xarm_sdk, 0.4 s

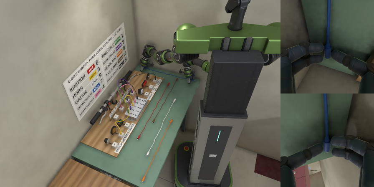R 500 115 -3, 21 -35 -91, 92 -24 31, 13, tips 0 -15 129, 12 15 130, -12 15 131. L 657 550 -4, 39 14 -91, -86 40 -31, 13, tips 0 15 130, 12 -14 131, -12 -14 131. Base. Camera -1013 308 1390, 69 12 -72, 11 -99 -7
right.set_servo_cartesian([499.7, 115.3, -3.3, 161.5, 15.9, 70.0])
right.set_gripper_position(87)
right.move_thumb(0.0, -15.3, 129.3)
right.move_index(11.5, 14.7, 130.3)
right.move_middle(-11.5, 14.8, 130.6)
left.set_servo_cartesian([656.8, 550.5, -4.1, -161.5, 16.2, -109.6])
left.set_gripper_position(86)
left.move_thumb(0.0, 15.5, 129.8)
left.move_index(11.5, -14.4, 130.7)
left.move_middle(-11.5, -14.3, 130.6)
base.move(0.0, 0.0, 0.0)

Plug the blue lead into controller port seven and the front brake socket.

right.set_servo_cartesian([479.6, 123.1, -6.6, 166.7, 16.2, 70.0])
right.move_thumb(0.0, -15.2, 129.4)
right.move_index(11.5, 14.7, 130.9)
right.move_middle(-11.5, 15.0, 130.7)
left.set_servo_cartesian([636.0, 557.5, -7.1, -166.5, 16.4, -109.6])
left.set_gripper_position(88)
left.move_thumb(0.0, 15.9, 129.8)
left.move_index(11.5, -14.3, 130.7)
left.move_middle(-11.5, -14.4, 130.5)
